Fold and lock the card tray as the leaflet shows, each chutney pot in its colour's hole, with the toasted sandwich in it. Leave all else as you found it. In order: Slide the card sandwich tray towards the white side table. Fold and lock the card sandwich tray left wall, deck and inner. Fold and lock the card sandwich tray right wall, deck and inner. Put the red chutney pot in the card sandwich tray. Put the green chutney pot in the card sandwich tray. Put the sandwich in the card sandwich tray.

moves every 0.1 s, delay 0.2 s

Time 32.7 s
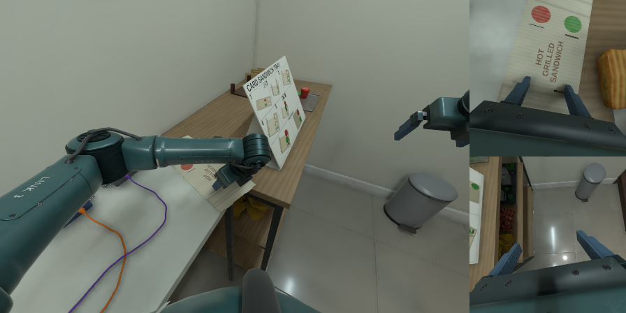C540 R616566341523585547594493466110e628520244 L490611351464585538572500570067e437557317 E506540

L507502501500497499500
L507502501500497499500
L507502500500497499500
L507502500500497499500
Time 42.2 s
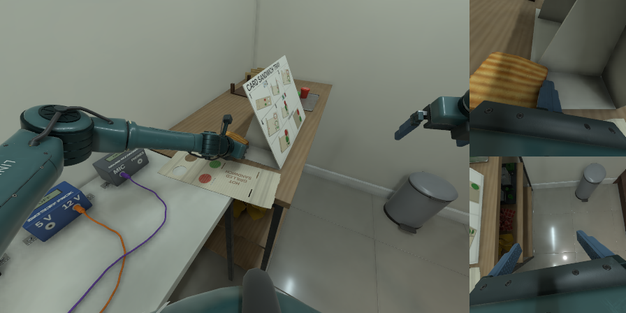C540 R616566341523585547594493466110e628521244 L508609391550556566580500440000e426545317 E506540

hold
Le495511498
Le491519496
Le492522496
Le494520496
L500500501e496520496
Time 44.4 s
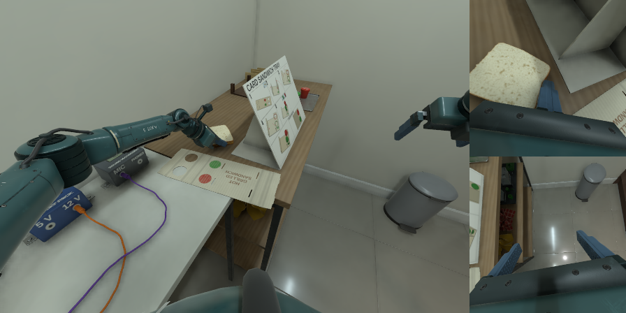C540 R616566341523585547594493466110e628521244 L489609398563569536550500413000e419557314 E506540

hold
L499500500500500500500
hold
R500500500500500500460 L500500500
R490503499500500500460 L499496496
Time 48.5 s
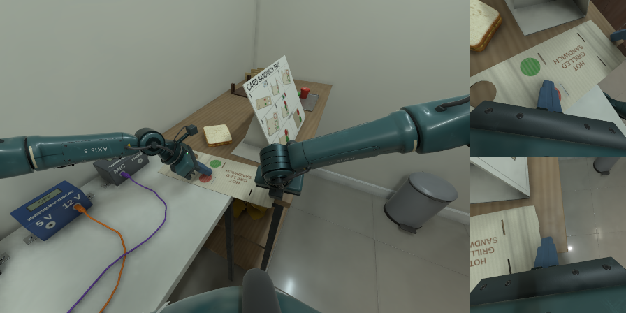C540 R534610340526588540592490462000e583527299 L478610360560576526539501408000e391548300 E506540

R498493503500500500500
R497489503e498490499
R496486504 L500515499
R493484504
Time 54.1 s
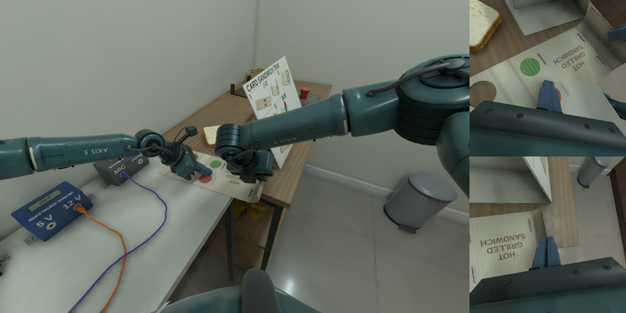C540 R521602345543584533588470463003e561525303 L478611360560576526539501408000e391548300 E506540

R504503500497500492500
R507506499494500486500
R510508498493500483500
R512510497493500484500
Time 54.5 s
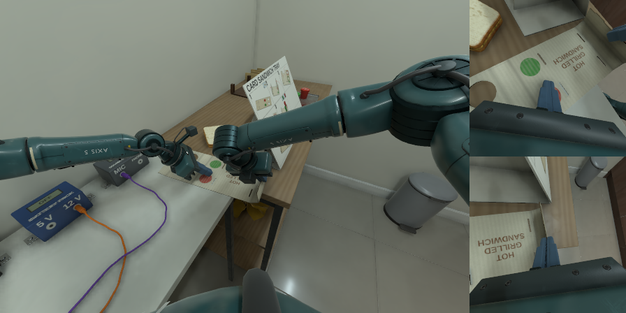C540 R521603345548582531586464464001e559526303 L478611360560576526539501408000e391548300 E506540

R512511497494500486500
R510511497495500488500 L498515499498500502500
R508507498497500492500
R506503499499500496500
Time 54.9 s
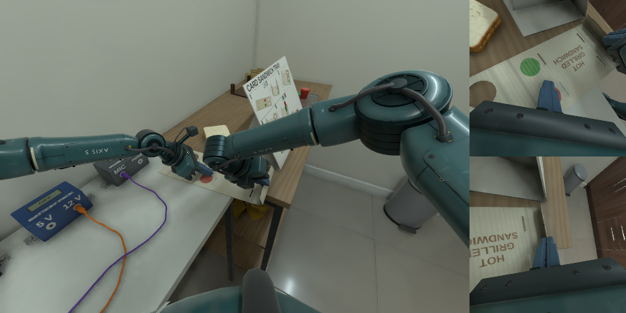C540 R524607344562575525578447467001e551530304 L479611360561575526538500408000e391548300 E506540

R503498501502500504500
R500494503504499511512
R498493503506499515500e526483498
R497496503507500517521
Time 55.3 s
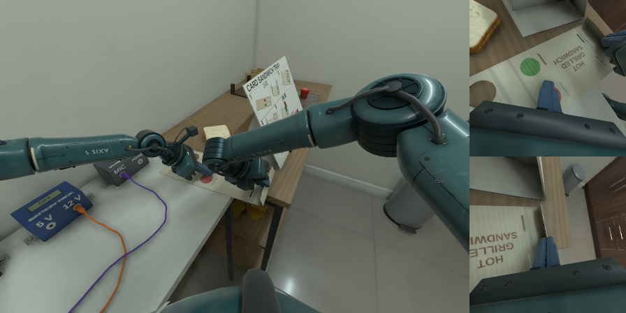C540 R524607344560576526579449466001e550531304 L479611360561575525538500408000e391549300 E506540

R497502502507500518500
R498508502507500519518
R496512503507500520500
R494513504507500520518
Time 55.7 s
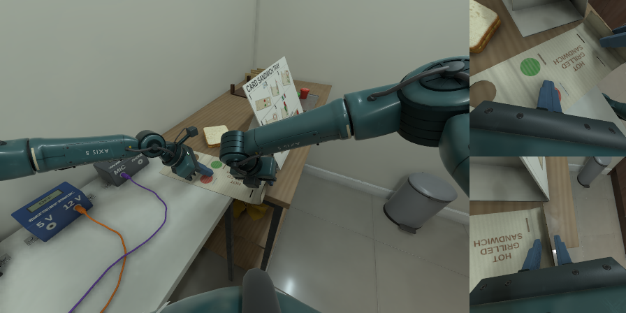C540 R523605345543584533588470463026e562526303 L479611360561575525538500408000e391549300 E506540

R488509506506500517500
R484506507505500512500
R488503505503500507500
R495502503
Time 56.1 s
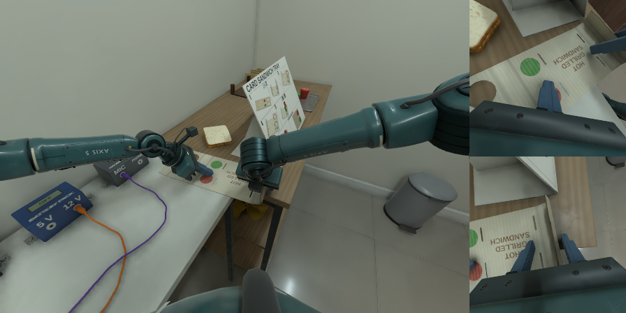C540 R519610346517588544592501461053e573528302 L479611360561575525538500408000e390549300 E506540

hold
hold
R496500503500500501503
R492498504
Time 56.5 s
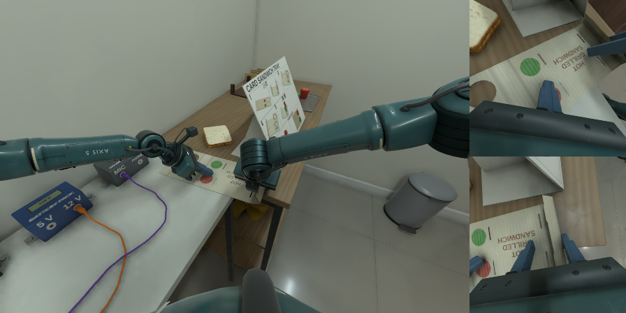C540 R518610347514588546592505461053e574529302 L479611360561575526538500408000e391549300 E506540

R489494506499499498500
R484492508497499494494
R481496508496499492500
R482502507496499493500
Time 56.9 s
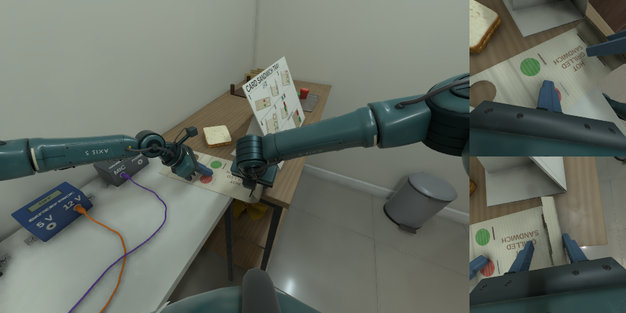C540 R515608348516588545592503461057e572529302 L478611360561575526538501408000e390549300 E506540

R490503506499500497500
R494502504501500502500
R497502503502500504500
R498503502501500504491
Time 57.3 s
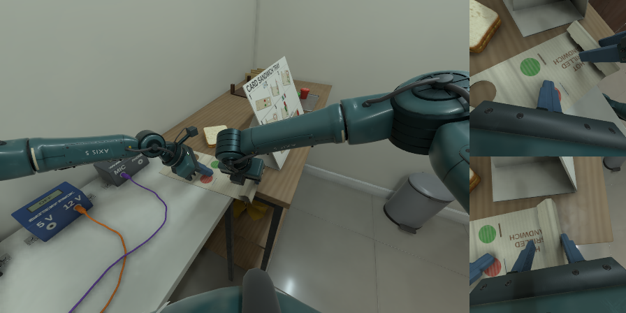C540 R510607350523588541592494461052e562530304 L479611360561575526538500408000e391549300 E506540

hold
R501504501499500499482
R500503501499499498500
R501503501499500496497
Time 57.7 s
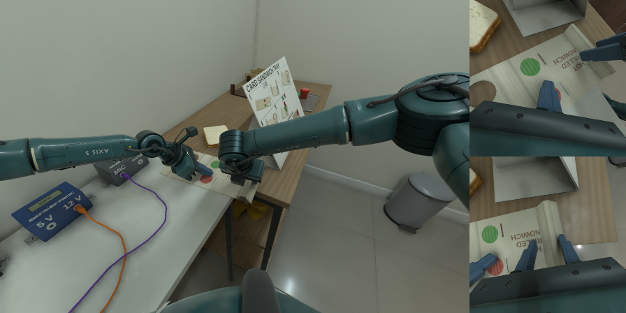C540 R510608350520588543592498461039e563530304 L479611360561575526538500408000e390549300 E506540

R503502501497500492500
R504501500494500487500
R505500500493500485500
R505501499494500486497
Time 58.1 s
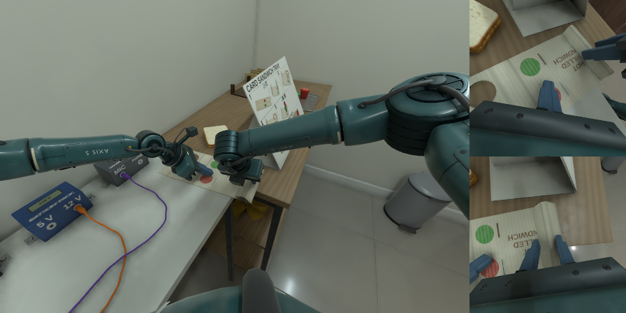C540 R511608350528587540592489461032e561530304 L479611360561575526538500408000e391549300 E506540

R508502498498500495500e497496499
R512503497502500504500
R516503496504500509500
R514503496503500509496
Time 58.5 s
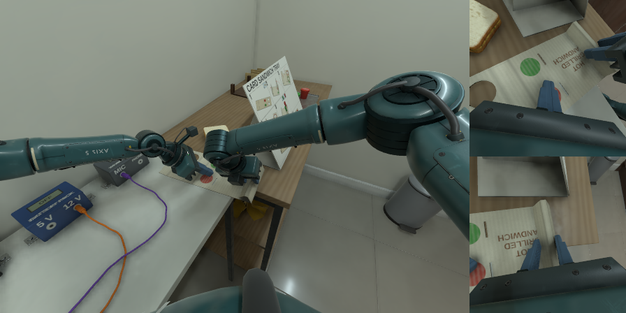C540 R514608349539585535589475462029e554530304 L479611360561575526538500408000e391549300 E506540

R506502499501500503500
R497502502498500497496
R492502504497500494500
R492502504497500495494
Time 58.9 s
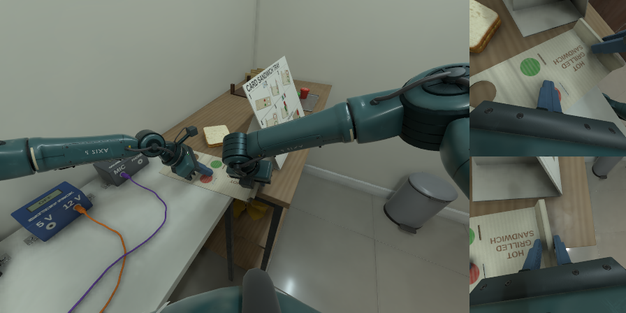C540 R517608347532587538591484462022e564527303 L479611360561575526538500408000e390549300 E506540

R496503503500500500500
R500504501502500505496
R502505500503500508500
R502506500502500508496
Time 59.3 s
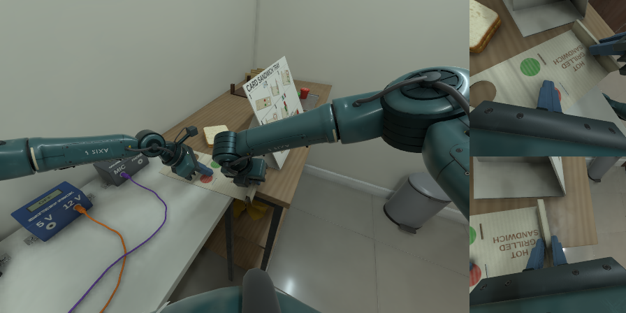C540 R515608348535586537590480462015e559529304 L479611360561575526538500408000e391549300 E506540

R502506500502500507500
R501506500501500506500
R503507500501500505500
R505507499501500505500
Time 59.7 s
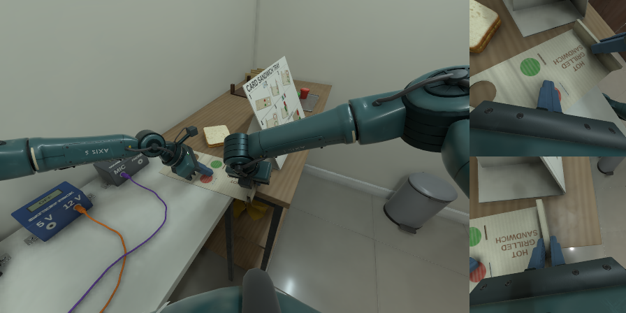C540 R516608348526587541592491461012e565528303 L479611360561575526538501408000e391549300 E506540

R503506500501500505500
R500504501501500505500
hold
hold
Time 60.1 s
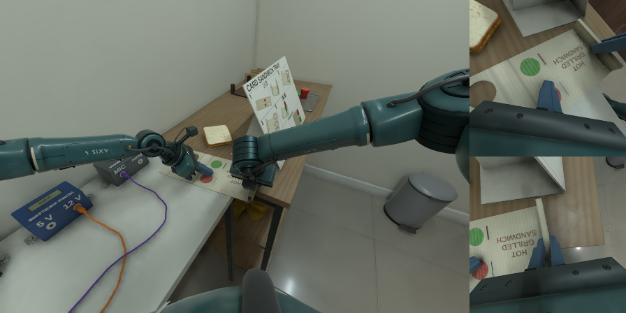C540 R517609347520588544592499461012e570528303 L479611360561575526538500408000e391549300 E506540

R500501502
hold
R500501502500500500500
hold
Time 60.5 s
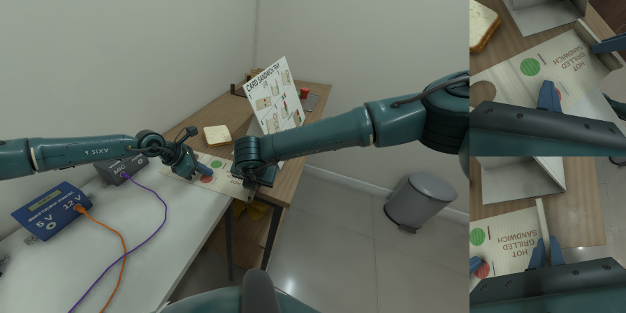C540 R517609347518588544592500461011e571528302 L479611360561575526538500408000e391549300 E506540

R500501502500500500512
R500502501 L496511499
R499503501 L496506499
R499494501499500500500 L496497499
R499481501499499500476 L496488500
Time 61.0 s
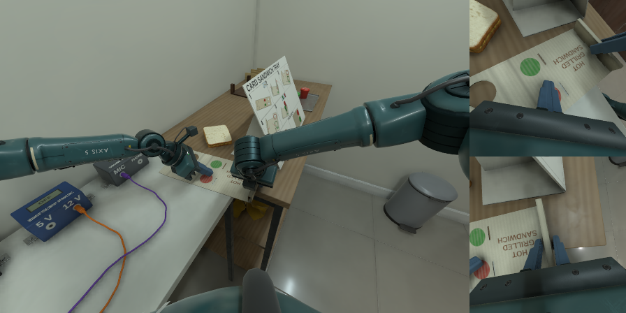C540 R517609347518588544592500461023e571528302 L479611360561575525538500408000e390549300 E506540

R497473505501492500500 L493473504499497502500
R494475509503483501500 L486464509499492503500
R492482513504476501500 L470472517498484505500
R491491515504472500500 L456489524497476507500
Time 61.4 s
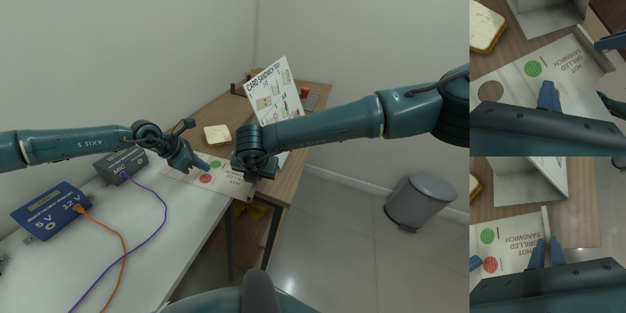C540 R516603348516588545594500465013e572525301 L477606360559577525540499408000e390546299 E506540

R489496516505470500500e514500496 L448499528497472509500
R489498515505470501500e514502496 L446501528498471509500
R490498514505471501500e514504496 L447500527498472509500e499489499
R491499513505472501500e513506497 L450500525497473508500e503490502
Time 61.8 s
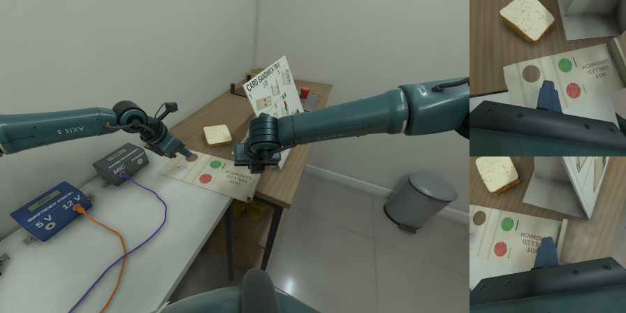C540 R512598355494585553600501508000e578523299 L458598370538584539569502428000e386540296 E506540

R492499511504476501500 L459499521498478507500
R494499509503481500500 L467500516498482506500
R495499505502489500500 L480501509499490503500
L492500504500496501500
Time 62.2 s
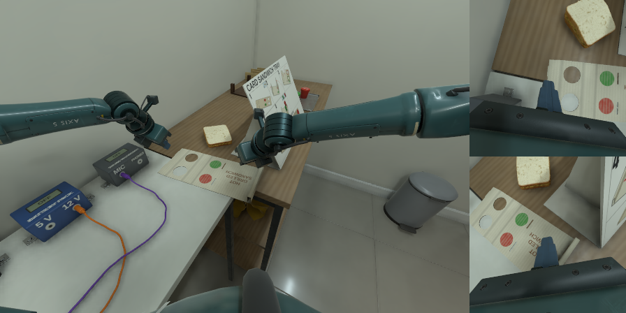C540 R508597360474581552590501544000e584525297 L439598380514588546589509456000e387536296 E506540

hold
hold
hold
hold
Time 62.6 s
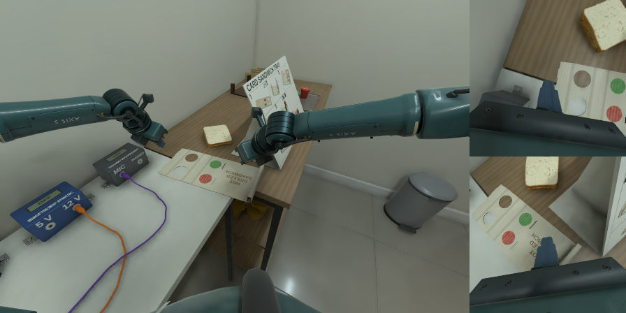C540 R507597361471581551587500550000e584526297 L435598382509588546592510462000e387536297 E506540

R503511500 L502511499
R505522499499501500500 L503521498500499500500
R506527500 L504526498
R504524500 L503523499
R503520500 L501520499
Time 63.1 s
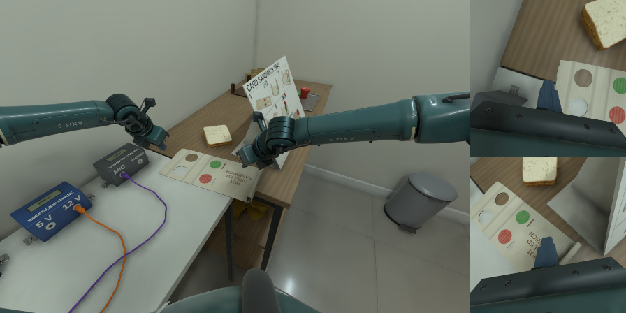C540 R508600361471581551587500549000e585528298 L436601381509588546592510462000e388537297 E506540

R502516499e497506502 L500516499
R500511500e496503502 L500511500
R499507500 L500508500
hold
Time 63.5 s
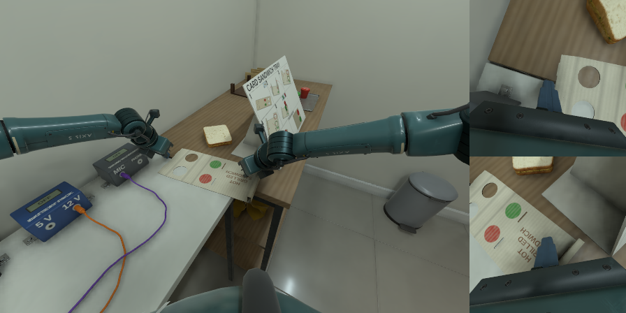C540 R510610360471581551587500549000e584533298 L437610381509588547592510463000e389540298 E506540

R500505499
hold
hold
R500509499 L503503499
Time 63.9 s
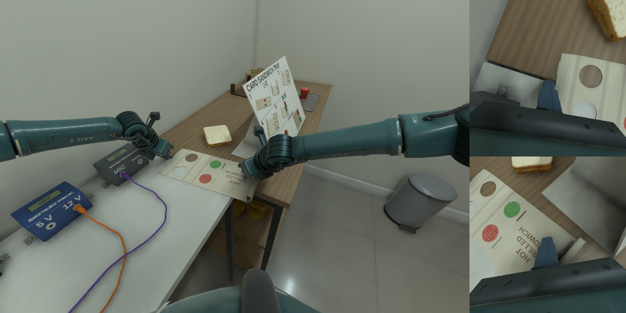C540 R510610361471580552587500549000e584534299 L437611381509588547592511463000e389541299 E506540

R500512499 L506502498
R500513499 L508502498
L507502499
L505498500
L505493500
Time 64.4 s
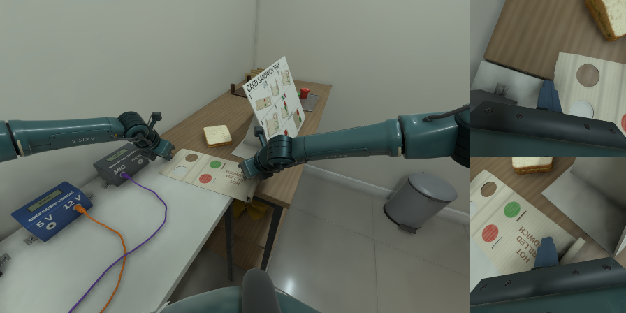C540 R510610361471580553587500549000e584534299 L438611381509588547592511463000e389541299 E506540

L505487500
L506482499e499489498
L509478498
L511474498
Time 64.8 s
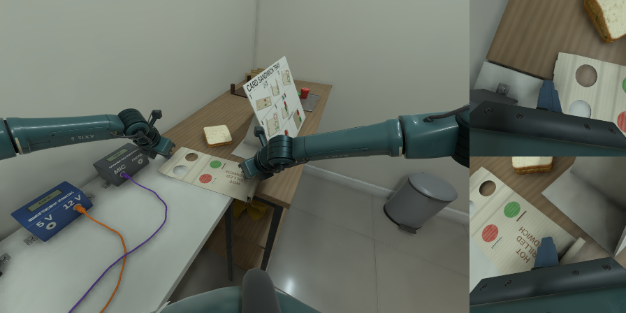C540 R510610361471580553587500549000e585534299 L438609380508588547592511463000e389540299 E506540

L514472497
L516472496
L519474495
L517477496
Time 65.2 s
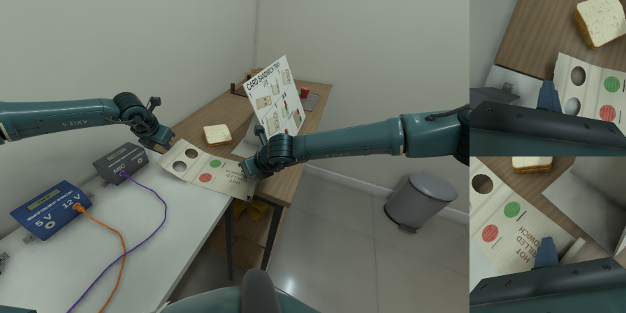C540 R510610361471580553587500549000e585534299 L441597379508588547592511463000e389534299 E506540

L506484500499500498500
L493493504499500495540
L484510501497500491540
L483525495495500488540
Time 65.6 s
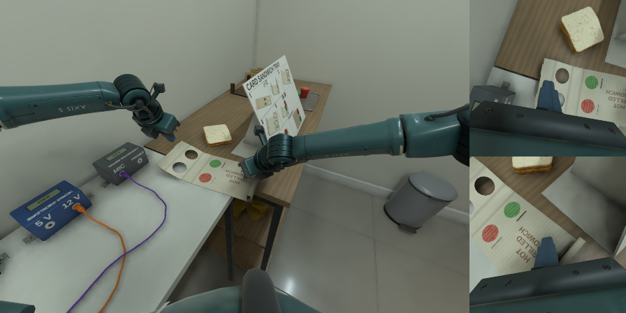C540 R510610361471580553587500549000e584534299 L447588377509588546592510463000e390531299 E506540

L489535489494500487540
L496538487495500487537e488517489
L502536490495500486500e493514493
L506530495495500487500
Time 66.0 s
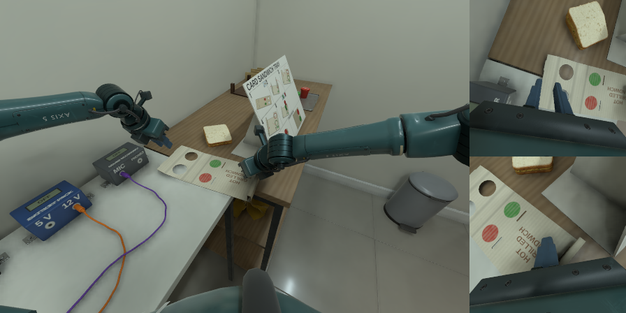C540 R510610361471580553587500549000e585534299 L441596375522588541593494463028e384536294 E506540

L512518496495500489500
L516503495497500492495
L513487496498500495500
L512477496498501496483
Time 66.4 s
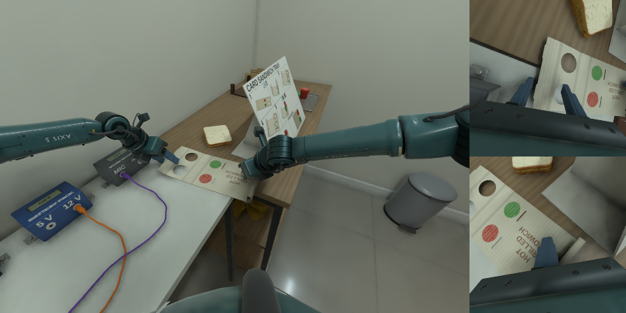C540 R510610361471580553587500549000e584534299 L443608372537586536590477464056e383543293 E506540

L516473496
L519474495499501499487
L518473495
L519475494500500502487
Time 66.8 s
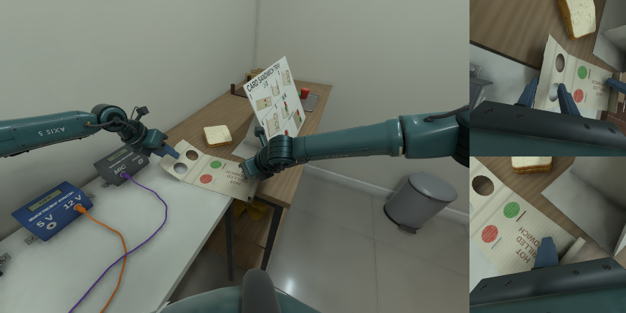C540 R510610361471580553587500549000e585534299 L447600370542584534589470465040e382541292 E506540

L521479494501500504500
L522483493502501506494
L522488493503501507500
L522492493503500509500e513484511
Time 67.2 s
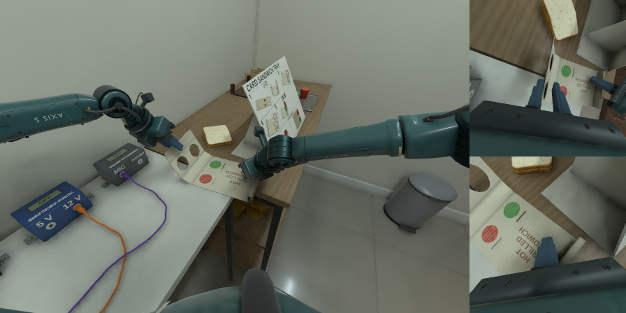C540 R510610361471580553587500549000e584534299 L454590367541585534589471465019e384537293 E506540

L518495494504500511500
L512497496504500511500
L506500499503500507500
L502501501
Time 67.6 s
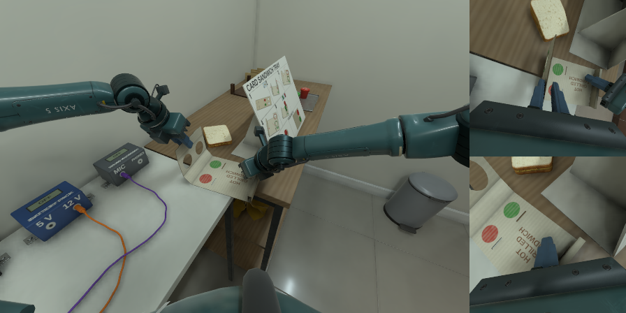C540 R510610361471580553587500549000e584534299 L464585363529588539592486463015e389530298 E506540

hold
L500501502500500500485
hold
hold
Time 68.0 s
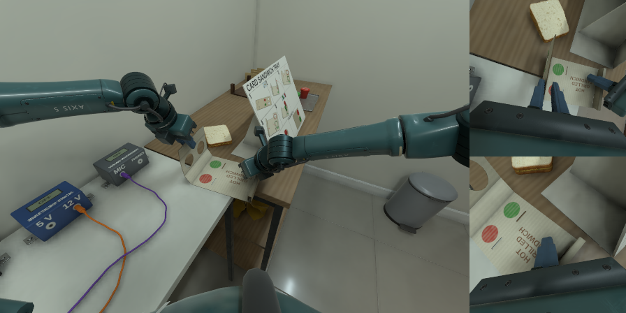C540 R510610361471580553587500549000e584534299 L465584363523588541593493463015e391529299 E506540

L500502501
hold
hold
L496504502502500507500
L492505504504500514500
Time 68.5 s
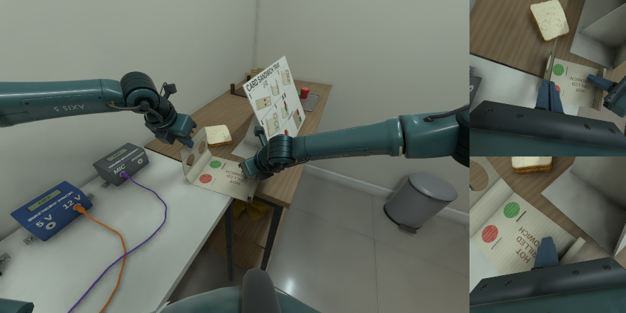C540 R510610361471580553587500549000e584534299 L465584363523588542593493463001e391529299 E506540

L490507505506501517500
L488509506506501517500
L487510506506501517500
L486512507506500517500
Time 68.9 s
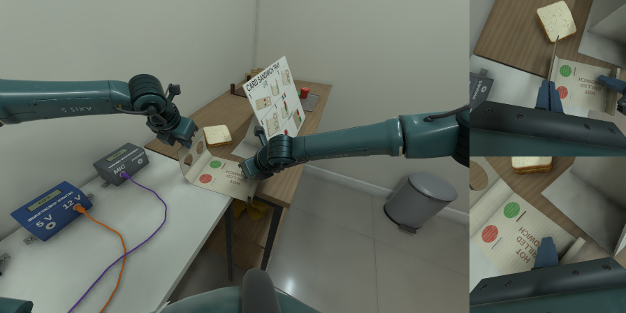C540 R510610361471580553587500549000e584534299 L462585364509588547592510463001e394527301 E506540

L484515507506500517500
L484519507506500517500
L484522507506501517500e514502510
L485525507506501517500
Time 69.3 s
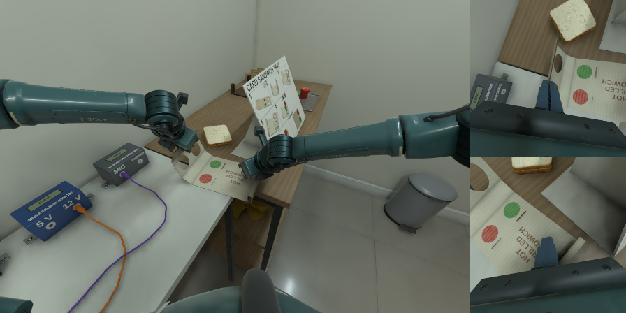C540 R510610361471580553587500549000e584534299 L457589366489582555587535466001e398526304 E506540

L485530507506501516500
L486530506505500515500
L496513502503500510500
L506491498
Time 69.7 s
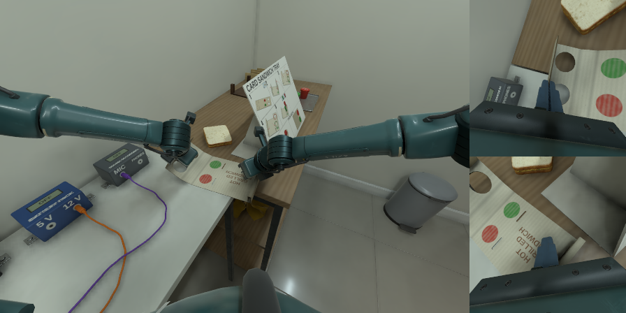C540 R510610361471580553587500549000e584534299 L450599369470572563575558470001e404529309 E506540

L517479494
L525479491
L531485489e521489507
L533492488
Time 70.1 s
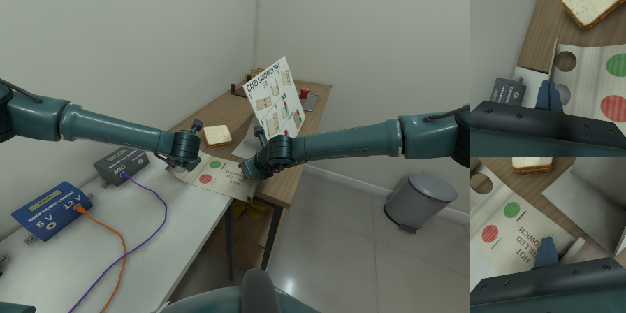C540 R510611361471580553587500549000e585534299 L452598368463566566570566473001e409529311 E506540

L527499490
L518503494498501498500
L504501500496500492500
L492498504494500486513
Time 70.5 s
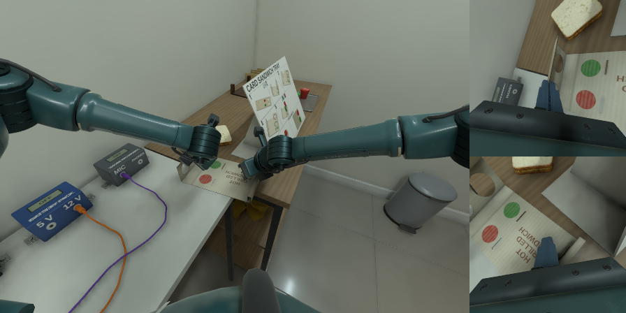C540 R510611361471580553587500549000e584534299 L464593364463566566570566473001e418526314 E506540

L482497508493500484500
L479500509493501484527
L475509507492500482500
L474519503492500480540
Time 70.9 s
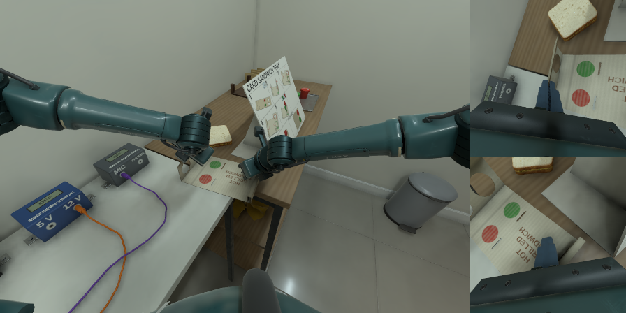C540 R510611361471580553587500549000e584534299 L463592364472573562577555469001e409527310 E506540

L483528496492500480540
L497531491492500481540e478516484
L513533486492500482536e489514492
L522531482493500483540
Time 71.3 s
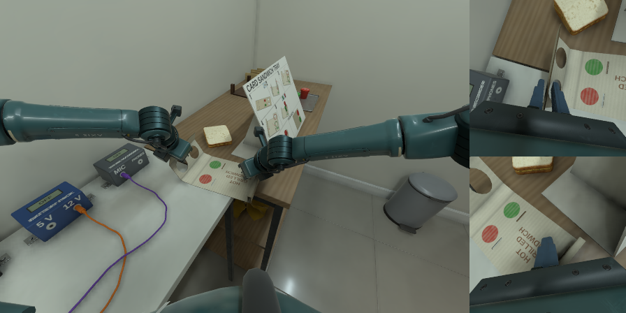C540 R510611361471580553587500549000e585534299 L453599365496585552590526464020e392533301 E506540

L525519484494500487532
L525507488496500491537
L526502491498500494500
L524503492499500497533
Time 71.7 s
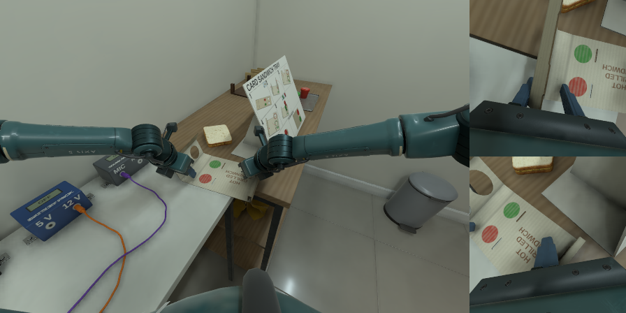C540 R510610361471580553587500549000e585534299 L458609359515588544593503463051e389538299 E506540

L520497494
L518490494500501501527
L519486494501501503500
L521489493501500504500e519488513
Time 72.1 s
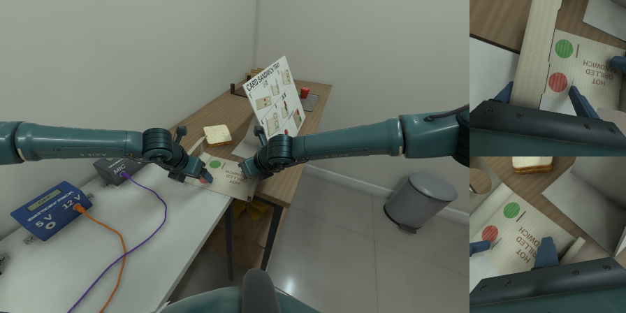C540 R510610361471580553587500549000e584534299 L468610355521588542593496463088e393539302 E506540

L521494494502500506500e523489515
L520500494502501506500e522496514
L516503495500501499500e509503506
L512505497497500492493
